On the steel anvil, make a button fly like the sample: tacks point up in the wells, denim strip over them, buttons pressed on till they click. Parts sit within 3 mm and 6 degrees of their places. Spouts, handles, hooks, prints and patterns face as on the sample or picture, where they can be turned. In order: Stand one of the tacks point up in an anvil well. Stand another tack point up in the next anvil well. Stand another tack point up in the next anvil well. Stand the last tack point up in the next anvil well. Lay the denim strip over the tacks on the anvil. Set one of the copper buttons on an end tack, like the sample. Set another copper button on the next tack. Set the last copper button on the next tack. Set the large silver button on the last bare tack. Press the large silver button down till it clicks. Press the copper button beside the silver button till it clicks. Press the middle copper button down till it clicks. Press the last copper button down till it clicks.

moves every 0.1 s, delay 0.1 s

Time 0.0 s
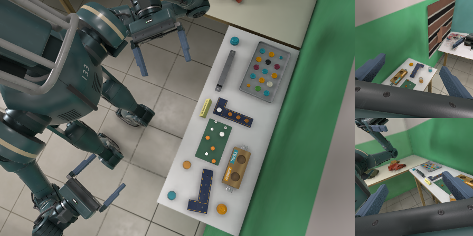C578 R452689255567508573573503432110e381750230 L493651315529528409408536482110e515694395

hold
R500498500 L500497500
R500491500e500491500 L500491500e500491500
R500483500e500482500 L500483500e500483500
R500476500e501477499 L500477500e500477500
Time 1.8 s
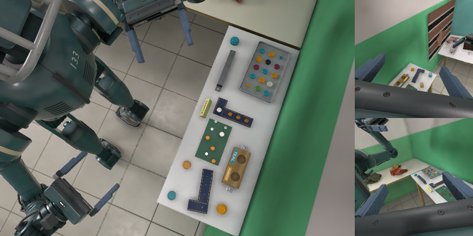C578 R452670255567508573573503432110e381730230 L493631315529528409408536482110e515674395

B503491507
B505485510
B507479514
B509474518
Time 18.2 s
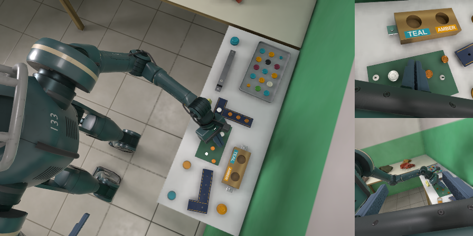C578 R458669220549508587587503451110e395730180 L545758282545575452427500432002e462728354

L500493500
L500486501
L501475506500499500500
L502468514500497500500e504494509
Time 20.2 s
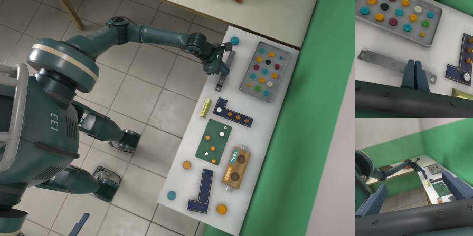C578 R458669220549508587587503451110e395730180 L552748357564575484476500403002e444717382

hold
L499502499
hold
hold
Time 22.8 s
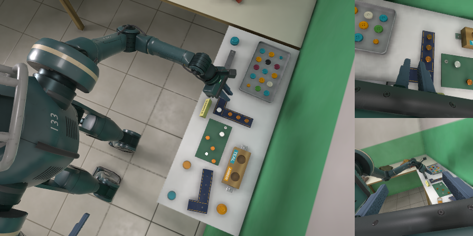C578 R458669220549508587587503451110e395730180 L552745328559575471456500410016e453719375

L498505449499512499500
L498507451500511500500
L499514461500509500500e509510477
L499520474499505500500
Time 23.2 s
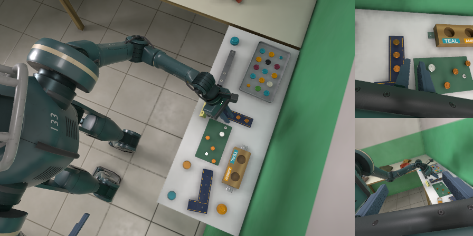C578 R458669220549508587587503451110e395730180 L552747304553575460439500421016e461722366

L499518487499502500500
L500512496
L500507500
hold
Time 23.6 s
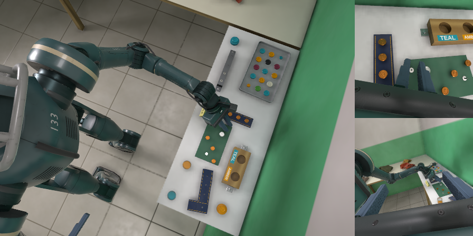C578 R458669220549508587587503451110e395730180 L552754299552575458437500422016e461725361

hold
hold
L500504501
L500508501
L500509500
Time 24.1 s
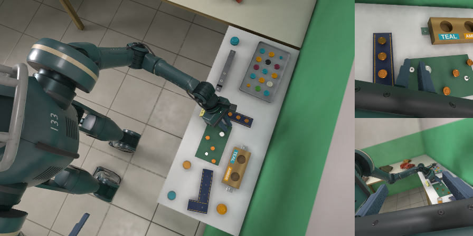C578 R458670220549508587587503451110e395730180 L552756299552575458437500422016e460725361

L500506500
L500503500
hold
hold
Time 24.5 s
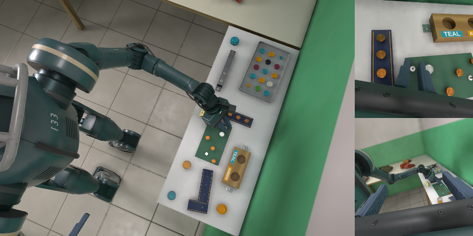C578 R458670220549508587587503451110e395730180 L552758299552575458437500422016e460726360

L500500500
L500500500500500500484
hold
hold
hold
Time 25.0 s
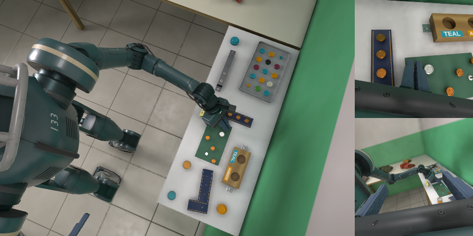C578 R458669220549508587587503451110e395730180 L552758299552575458437500422002e460726360

hold
hold
L500493500
L500485501
L501474508500499500500
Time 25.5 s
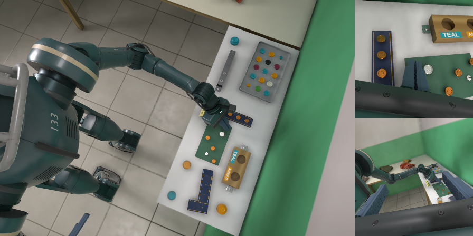C578 R458670220549508587587503451110e395730180 L552756299552574458437500422002e460726361

L502468517500497500500
L502475531500494500500
L503485545500490500500
L504494551500489501500e486493521
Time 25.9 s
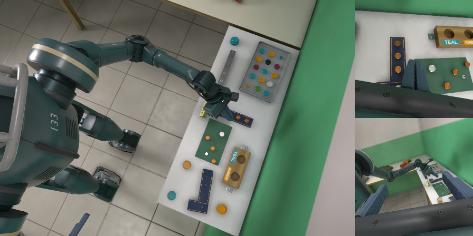C578 R458670220549508587587503451110e395730180 L552745309554574461442500418002e461722366

L504496553500488500500
L504498553501488500500
L504500552501488500500
L505502553500488500500
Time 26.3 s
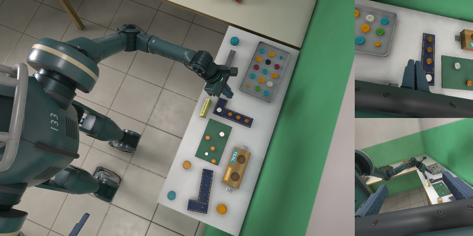C578 R458669220549508587587503451110e395730180 L554743331560575471457500410002e454718375

L504504552500488500500e487497511
L504506551500488500500e488498508
L503508550500488501500e490498506
L503510543501491500500
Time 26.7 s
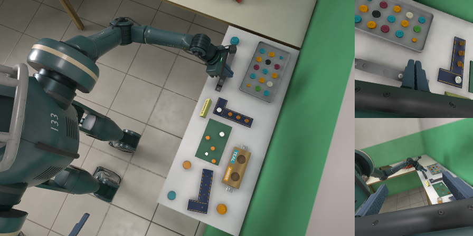C578 R458669220549508587587503451110e395730180 L555745354564574482474499404002e448716381

L502512533501493500500
L501513519
L501511506
L500507501
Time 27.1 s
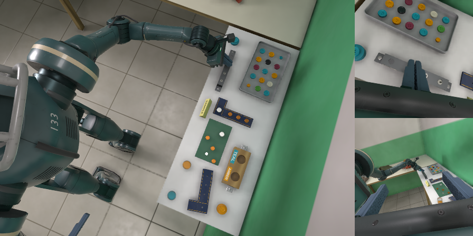C578 R458669220549508587587503451110e395730180 L556749366565575488482500402002e446716382

hold
hold
L500500499
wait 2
L500503500
L500506500
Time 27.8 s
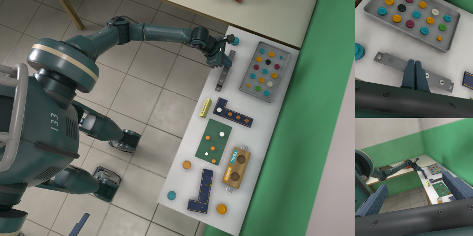C578 R458670220549508587587503451110e395730180 L556751366565575488482500402002e445716382

L500506500
hold
hold
hold
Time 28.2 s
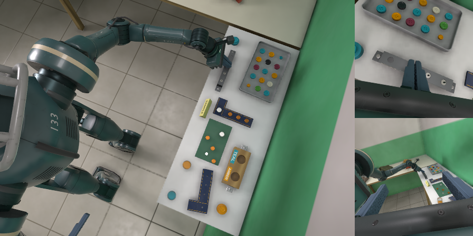C578 R458669220549508587587503451110e395730180 L556753366565575488482500402002e445717381

L500500500500500500514
hold
hold
hold
hold
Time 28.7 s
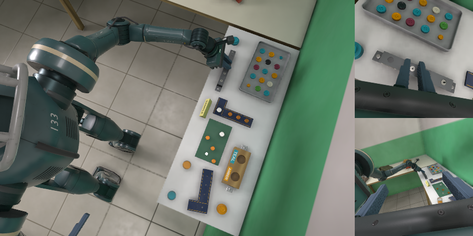C578 R458669220549508587587503451110e395730180 L556753366565575488482500402016e445717381

hold
L500493499
L499487495
L494484480500504500500
L490486464500508500500
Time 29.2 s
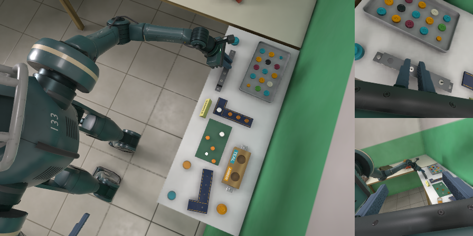C578 R458669220549508587587503451110e395730180 L556750365565575488482500402016e446716382

L488489454500511500500
L487492449500512500500
L486495447500513500500
L486497448500513500500e506507491
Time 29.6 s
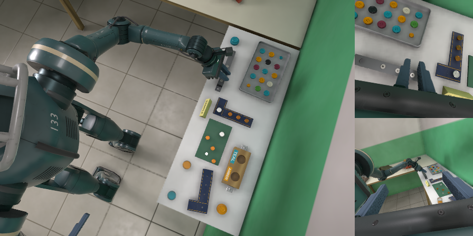C578 R458670220549508587587503451110e395730180 L551745347563575479468500405016e446717381

L486498449499513500500
L486498448499513500500
L486499449500512501500
L486499447500512501500
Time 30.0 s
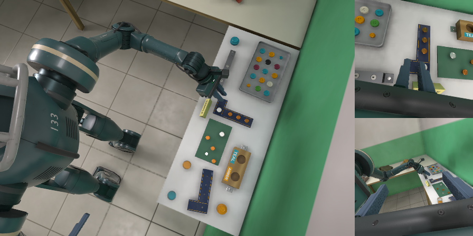C578 R458669220549508587587503451110e395730180 L545744324558575467450500413016e449719377

L486499448500513500500
L485500448500513500500
L485502448500513500500
L486503448500513500500e512511473
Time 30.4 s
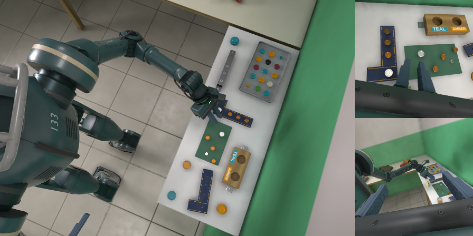C578 R458669220549508587587503451110e395730180 L539744302550576458435500424016e455722370

L486505450500512500500
L486507451499512500500
L489514460499509500500
L493519472500506500500
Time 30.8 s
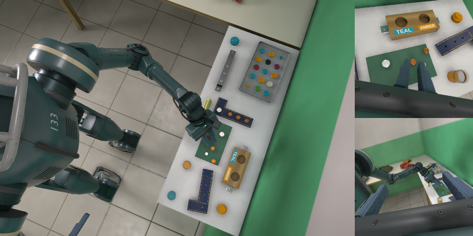C578 R458669220549508587587503451110e395730180 L534746282543576450424500435016e460727358

L496518486
L498513496
L499508500
hold
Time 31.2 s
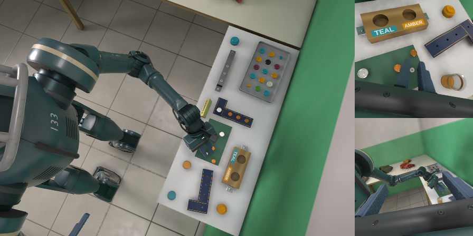C578 R458670220549508587587503451110e395730180 L531754272539576447419500441016e460729354

hold
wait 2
L500504500
L500508500
L500508499
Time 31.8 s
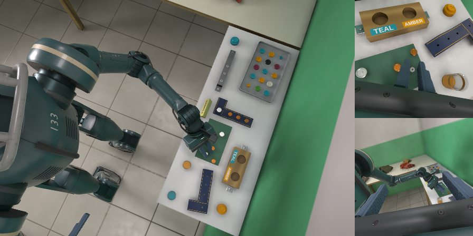C578 R458669220549508587587503451110e395730180 L531755272539576447419500441016e460729354

L500506499
hold
hold
hold
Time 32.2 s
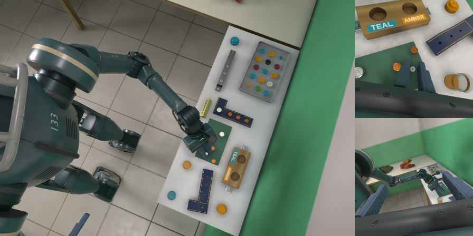C578 R458670220549508587587503451110e395730180 L531758272539576447419500441016e459730353

L500500500500500500484
hold
hold
hold
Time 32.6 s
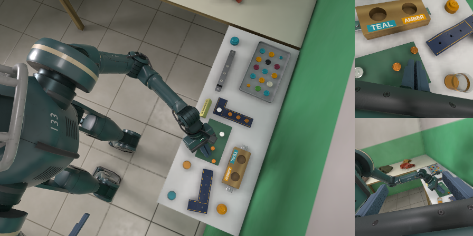C578 R458669220549508587587503451110e395730180 L531758272539576447419500441002e459730353

hold
hold
L500493500
L500484502
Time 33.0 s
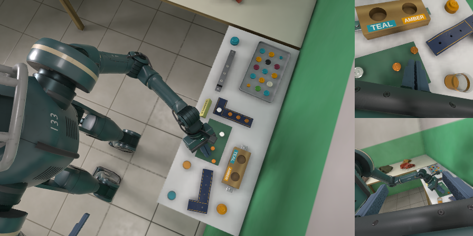C578 R458670220549508587587503451110e395730180 L531758272539576447419500441002e459730353

L503473510500499500500
L506467521500496500500
L510474535500492500500e500491519
L514487547500489501500e492492525
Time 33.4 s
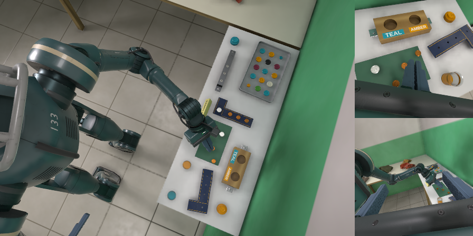C578 R458670220549508587587503451110e395730180 L533746278541575449422500438002e461727357

L516495553500488501500e488491527
L516497554500488500500e487490526
L516498555500488500500
L516499553500487500500
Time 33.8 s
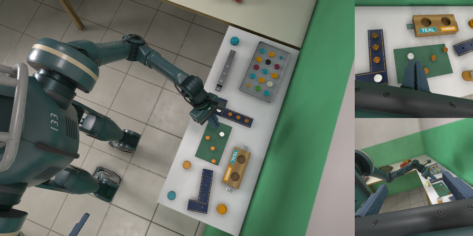C578 R458669220549508587587503451110e395730180 L539743298548576455432500426002e457723368

L516500553501487500500
L515501553501487500500
L516501554500488500500e489493513
L516501554500488500500
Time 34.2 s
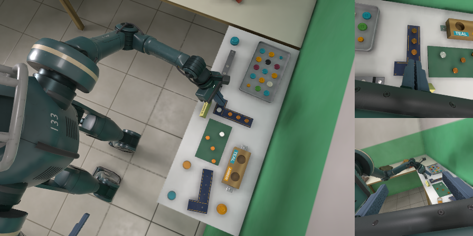C578 R458669220549508587587503451110e395730180 L546743324556576467449500414002e452718377

L515502553501487500500
L516502554501487500500
L516503554500487500500
L515504553500488500500
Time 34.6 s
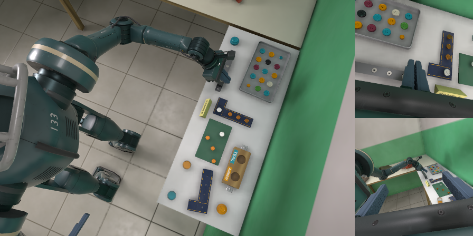C578 R458669220549508587587503451110e395730180 L552743347562576477466500406002e448715381

L515505553500488500500
L515507552501488500500e503498501
L513510545501489500500e504500498
L510514536500492500500e505501498
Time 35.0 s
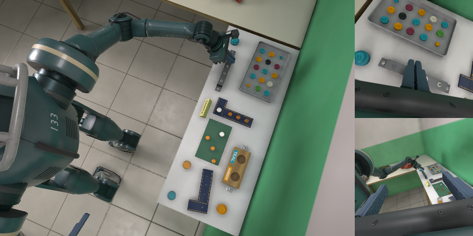C578 R458670220549508587587503451110e395730180 L558745370565576488483500402002e448713383

L506514521500496500500
L502512507
L500507501
hold
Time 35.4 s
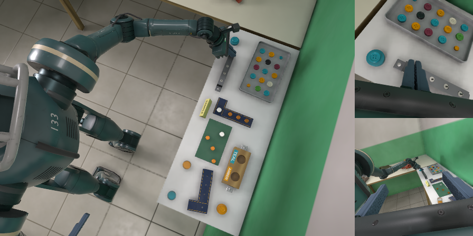C578 R458669220549508587587503451110e395730179 L560751377565576492488500401002e450714382

hold
L500500499
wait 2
L500503500
L500506500
L500505500
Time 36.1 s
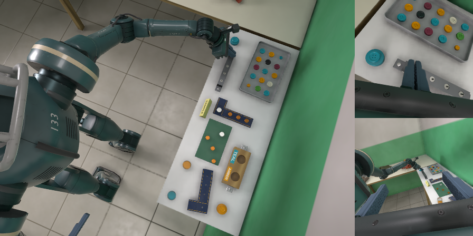C578 R458669220549508587587503451110e395730179 L560751377565576492488500401002e450714382

hold
hold
L500503500500500500514
hold
hold
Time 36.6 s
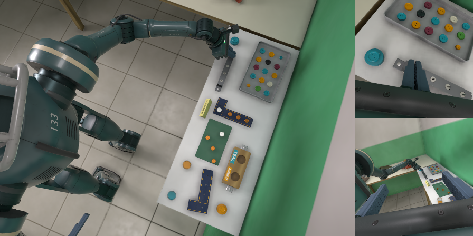C578 R458669220549508587587503451110e395730180 L560752377565575492488500401002e449715382

hold
L500499500
hold
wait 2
L500493500500500500540
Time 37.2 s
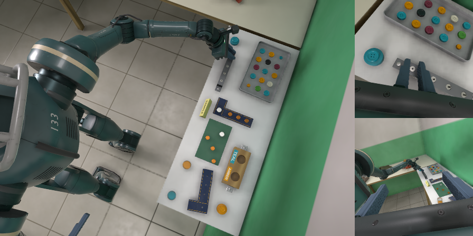C578 R458669220549508587587503451110e395730179 L560753377565575492488500401016e449715382

L499486496500498501500
L496483482500493504500
L492484466500487506500
L490487456500484507500
